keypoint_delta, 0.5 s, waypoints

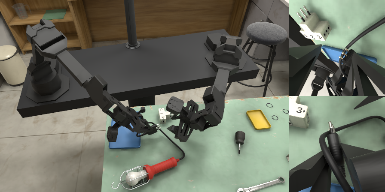R -9 708 497, 68 73 -1, 38 -37 -85, 13. L 73 684 504, -56 71 42, -40 21 -89, 44. Camera 760, -3 72 69, 100 4 0

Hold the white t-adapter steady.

R491498509502498489490508503 L458481532540519522598562452
